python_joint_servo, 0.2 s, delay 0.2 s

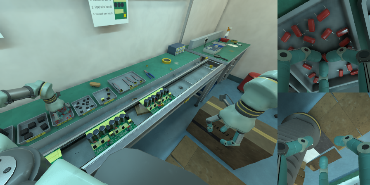R joints 96 47 -89 122 -120 111 -43, 412 -166 279, 1 0 -100, -14 -99 0, 45, tips 0 -31 146, 26 15 146, -27 15 147. L joints 82 91 -109 82 -109 74 -53, 298 689 73, 0 1 -100, 92 -39 0, 11, tips 0 14 132, 12 -7 132, -12 -7 132. Torso joints 366. Base. Head 22 42. Camera 97 73 681, 69 26 -68, 38 -93 3
right.servo_j([1.673, 0.815, -1.545, 2.123, -2.089, 1.942, -0.755])
right.gripper.move(0.045)
right.move_thumb(0.000, -0.031, 0.146)
right.move_index(0.026, 0.015, 0.146)
right.move_middle(-0.027, 0.015, 0.147)
left.servo_j([1.428, 1.593, -1.902, 1.428, -1.896, 1.294, -0.931])
left.gripper.move(0.011)
left.move_thumb(0.000, 0.014, 0.132)
left.move_index(0.012, -0.007, 0.132)
left.move_middle(-0.012, -0.007, 0.132)
torso.move(0.366)
base.move(0.000, 0.000, 0.000)
head.move(0.385, 0.734)

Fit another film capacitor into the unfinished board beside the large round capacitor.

right.servo_j([1.654, 0.825, -1.498, 2.119, -2.069, 1.932, -0.680])
right.move_middle(-0.027, 0.016, 0.147)
left.servo_j([1.439, 1.603, -1.883, 1.440, -1.919, 1.334, -0.943])
left.gripper.move(0.000)
left.move_thumb(0.000, 0.012, 0.131)
left.move_index(0.008, -0.004, 0.130)
left.move_middle(-0.009, -0.005, 0.130)
head.move(0.384, 0.734)
